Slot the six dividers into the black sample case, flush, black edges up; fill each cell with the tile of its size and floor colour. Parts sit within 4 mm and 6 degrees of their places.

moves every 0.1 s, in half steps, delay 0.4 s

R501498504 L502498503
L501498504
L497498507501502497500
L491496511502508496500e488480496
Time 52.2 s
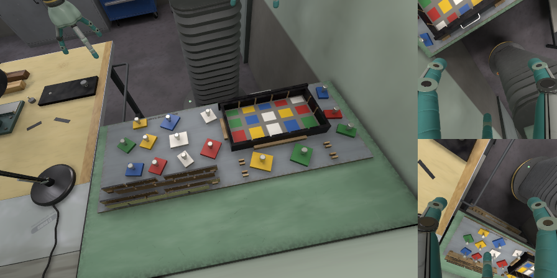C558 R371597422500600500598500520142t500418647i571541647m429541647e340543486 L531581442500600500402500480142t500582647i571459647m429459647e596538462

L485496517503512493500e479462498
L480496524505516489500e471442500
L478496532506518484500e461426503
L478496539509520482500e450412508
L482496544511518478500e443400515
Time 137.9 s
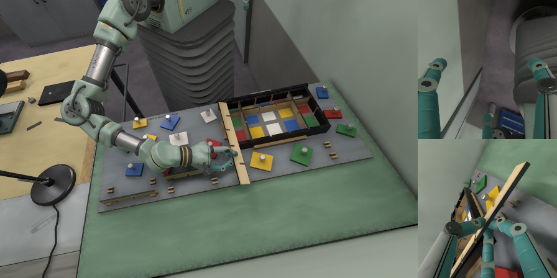C558 R503647324590540516461592493001t500489646i506505644m496505646e390601346 L533578454516592537443539427142t500582647i571459647m429459647e538482488

R500478500492500545500
R501480502490500546500
R503480501490502546500
R503480501490502546500
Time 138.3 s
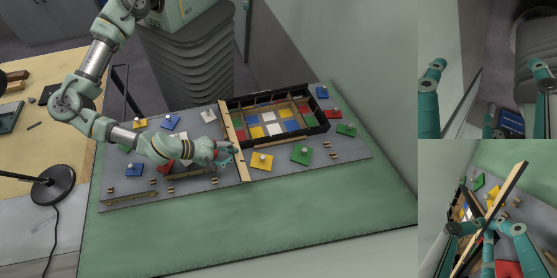C558 R503643325581556515445583490001t500489646i506505644m496505646e392590340 L533578454516592537443539427142t500582647i571459647m429459647e538482488

R503478501490502546500
R504478502491500547500
R504478502491500547500
R504480502491500547500
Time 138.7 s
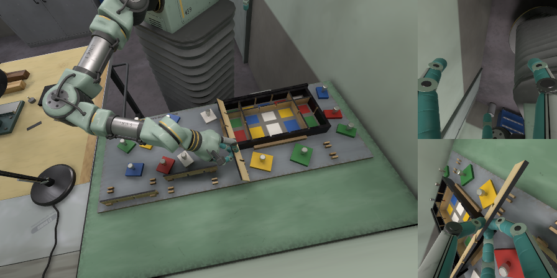C558 R503641325564576512426565487001t500489646i506505644m496505646e398585336 L533578454516592537443539427142t500582647i571459647m429459647e538482487

R502480503490500546500
R503480505492500545500
R503480505492500545500
R505480504491500547500
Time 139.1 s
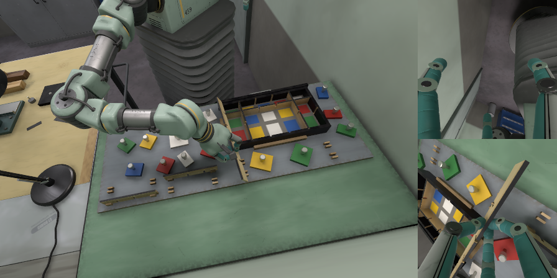C558 R503638324542590508411543484000t500489646i506505644m496505646e410582332 L533578454516592537443539427142t500582647i571459647m429459647e538482488

R506480505492498545500
R517484515493486532500
R531488527494472516500
R545494537497460507500
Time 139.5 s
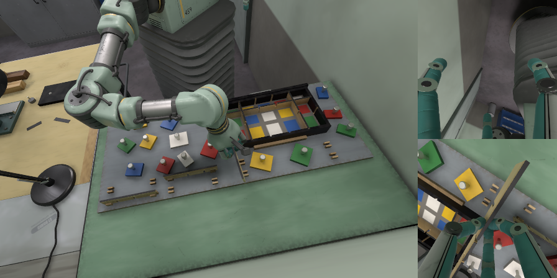C558 R502636324517598503403518483000t500489646i506505644m496505646e424577329 L533578454516592537443539427142t500582647i571459647m429459647e538482488

R555496545498456501500
R560498548500454500500
R564496551500454500500
R564496551500454500500
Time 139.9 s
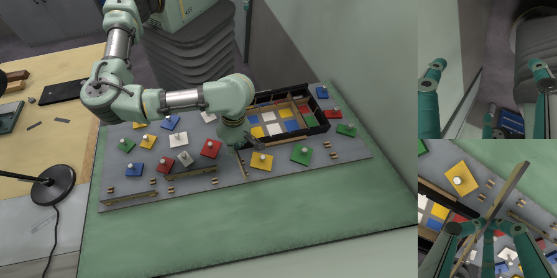C558 R505634326500600500404500473000t500489646i506505644m496505646e436573329 L533578454516592537443539427142t500582647i571459647m429459647e538482488

R564496551500454500500
R561498550500454500500
R561496550500454500500
R561496550500454500500
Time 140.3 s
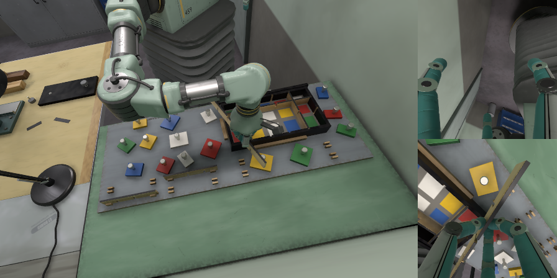C558 R516634334500600500414500449000t500489646i506505644m496505646e447572330 L533578454516592537443539427142t500582647i571459647m429459647e538482488

R561496550500454500500
R561496550500454500500
R561496550500454500500
R561496550500454500500
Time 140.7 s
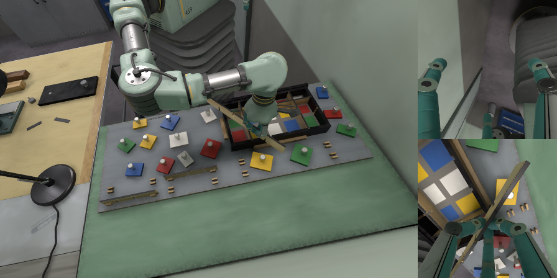C558 R526634342500600500431499428000t500489646i506505644m496505646e458571333 L533578454516592537443539427142t500582647i571459647m429459647e538482487

R563498549500454500500
R563498549500454500500
R561498550500454500500
R561496550500454500500
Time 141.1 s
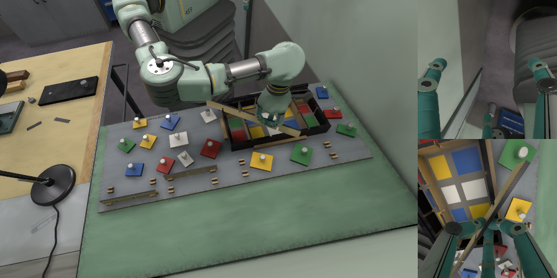C558 R537634350499600500453499412000t500489646i506505644m496505646e470570337 L533578454516592537443539427142t500582647i571459647m429459647e538482488

R561496550500454500500
R560498548500454500500
R559502547500456500500
R551510543502460499500
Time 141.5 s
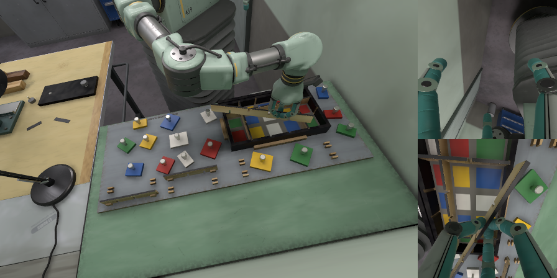C558 R548634357499600500478499402000t500489646i506505644m496505646e481568344 L533578454516592537443539427142t500582647i571459647m429459647e538482488

R541516535500466500500
R525514522500478500500
R511508512
hold
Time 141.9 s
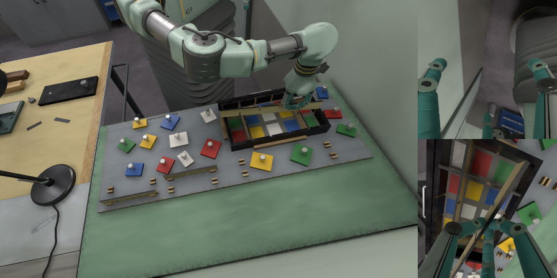C558 R558634365499600500504500400000t500489646i506505644m496505646e491567352 L533578454516592537443539427142t500582647i571459647m429459647e538482488

hold
hold
R498496501
R497498499
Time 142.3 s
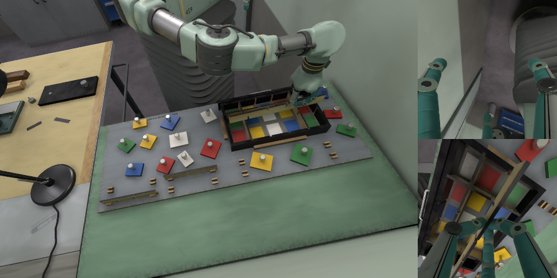C558 R563637369499600500517500401000t500489646i506505644m496505646e495568355 L534578454516592536443539427142t500582647i571459647m429459647e538482488

R496502501501502502500
R493508500502504503500
R493510500502504503500
R493510500502504503500
R494510499
R496512501501502502500
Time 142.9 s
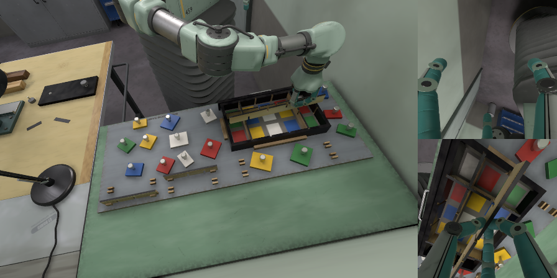C558 R563637369498600500516500401000t500489646i506505644m496505646e495569355 L533578454516592536443539427142t500582647i571459647m429459647e538482488

R496512501
R497512502
R497512499499500503500
R498512501
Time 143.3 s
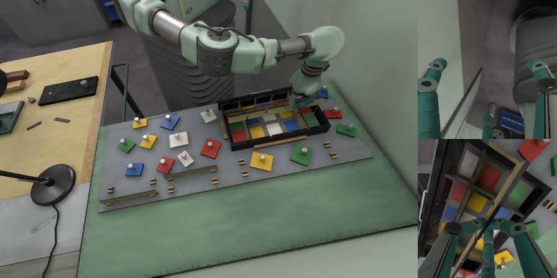C558 R562640368497600501514502401000t500489646i506505644m496505646e495570355 L533578454516592536443539427142t500582647i571459647m429459647e538482488

R498510501
R497508502
R497504502
hold
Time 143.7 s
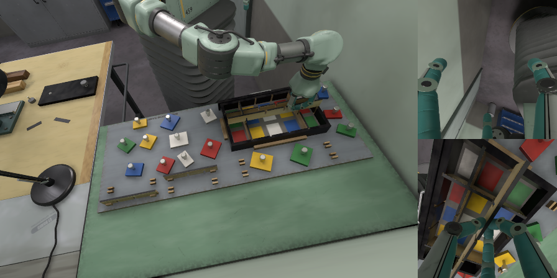C558 R562642368496600502514502401000t500489646i506505644m496505646e495572356 L533578454516592536443539427142t500582647i571459647m429459647e538482488

hold
R497498499
R498498497
R499500496
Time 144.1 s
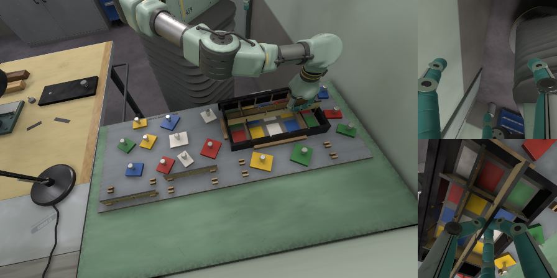C558 R562644369495600501514502401000t500489646i506505644m496505646e496573356 L533578454516592536443539427142t500582647i571459647m429459647e538482488

R501502497499500498500
R501502502
R499502506501500497500
hold
R498502508
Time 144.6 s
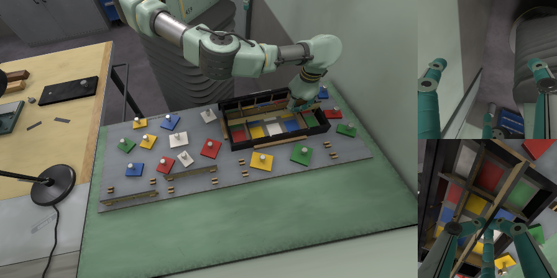C558 R562644368495600501514502401000t500489646i506505644m496505646e496573356 L533578454516592536443539427142t500582647i571459647m429459647e538482488

R497504507
R498508504
R497510502
R497508499
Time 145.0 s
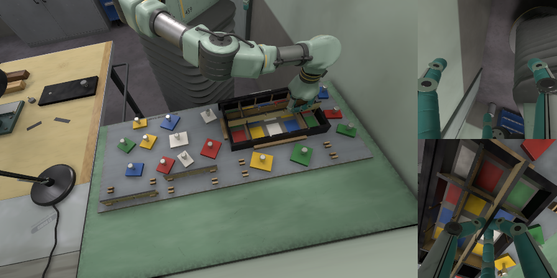C558 R562645368497600501514502401000t500489646i506505644m496505646e495573356 L533578454516592536443539427142t500582647i571459647m429459647e538482487

R496510501
R496512501
R498498501
R497496499
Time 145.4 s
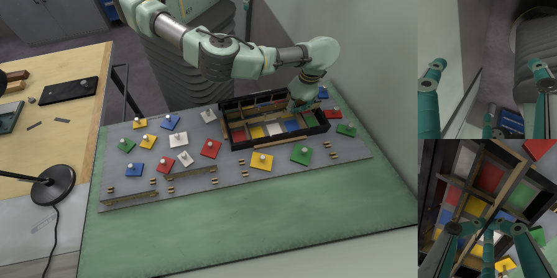C558 R562646369497600502514502401000t500489646i506505644m496505646e495574356 L534578454516592537443539427142t500582647i571459647m429459647e538482488

hold
hold
hold
hold
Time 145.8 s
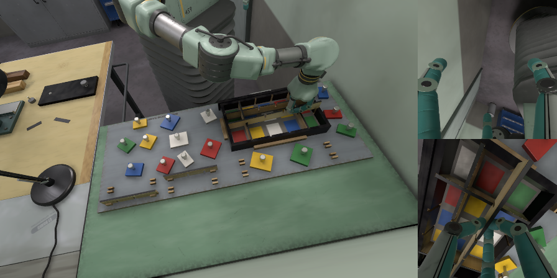C558 R562646369497600502514502401000t500489646i506505644m496505646e495574356 L533578454516592536443539427142t500582647i571459647m429459647e538482487

R496488501
R497478502
R497468502
R497464502
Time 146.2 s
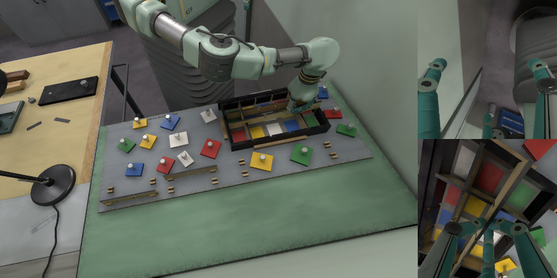C558 R562646368497600502514502401000t500489646i506505644m496505646e495574356 L533578454516592537443539427142t500582647i571459647m429459647e538482488

R498462501
R498466501
R497476502
R497486502
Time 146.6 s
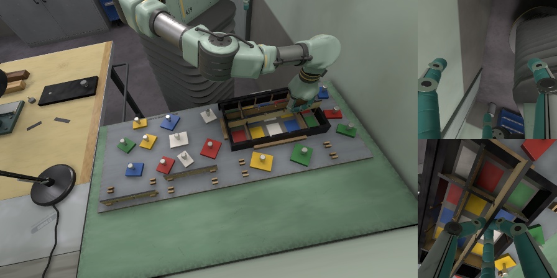C558 R562643368497600502514502401000t500489646i506505644m496505646e495572355 L533578454516592536443539427142t500582647i571459647m429459647e538482488

hold
hold
hold
hold
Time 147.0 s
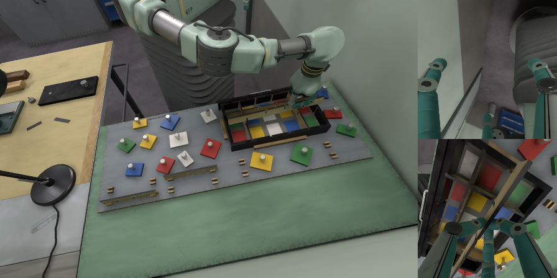C558 R562638368497600502514502401000t500489646i506505644m496505646e495569355 L533578454516592536443539427142t500582647i571459647m429459647e538482488

hold
hold
R496496501
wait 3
R498498501
R498502501498500501500
R498508501499500503500
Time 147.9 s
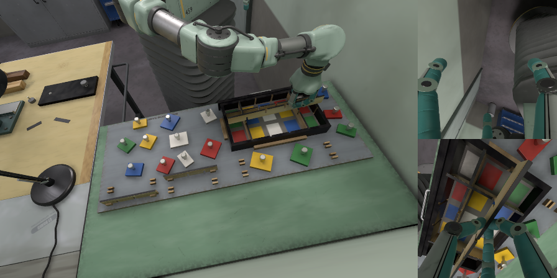C558 R561638368497600502514502401000t500489646i506505644m496505646e494569355 L533578454516592536443539427142t500582647i571459647m429459647e538482488

R497510502499500506500
R497512502499500506500
R497512499497500507500
R497512499497500507500
R497512499
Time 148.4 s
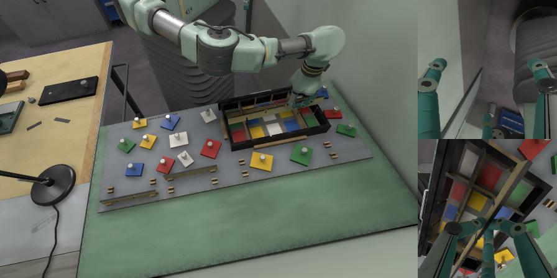C558 R561639368495600501514502401000t500489646i506505644m496505646e495569356 L533578454516592536443539427142t500582647i571459647m429459647e538482488

R497510502498500504500
R498510501
R498510501
R497510502
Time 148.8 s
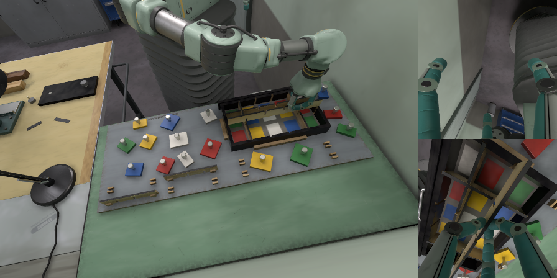C558 R561642368492600500514501401000t500489646i506505644m496505646e497570358 L533578454516592536443539427142t500582647i571459647m429459647e538482488

R496506505
hold
R498498501
R498498497
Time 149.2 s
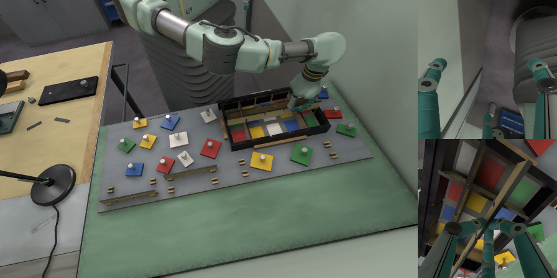C558 R561644368491600500514501401000t500489646i506505644m496505646e498571359 L533578454516592536443539427142t500582647i571459647m429459647e538482488

hold
R498500497
R499502498502500499500
R500502500
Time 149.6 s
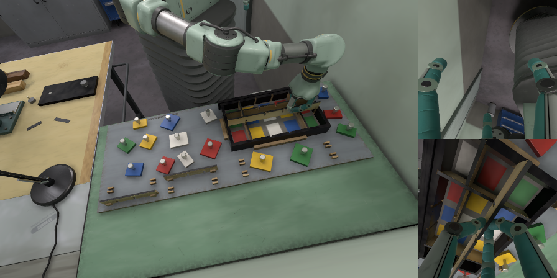C558 R561645368491600500514501401000t500489646i506505644m496505646e498572359 L533578454516592536443539427142t500582647i571459647m429459647e538482488

R499500503501502497500
R499498506
R497500507
R496502505
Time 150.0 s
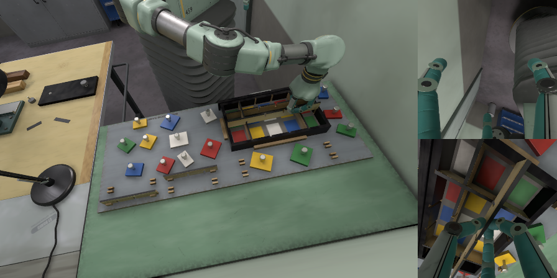C558 R562645368491600500514502401000t500489646i506505644m496505646e498572359 L533578454516592536443539427142t500582647i571459647m429459647e538482488

R496504501
R494506499
R496508498
R496510501
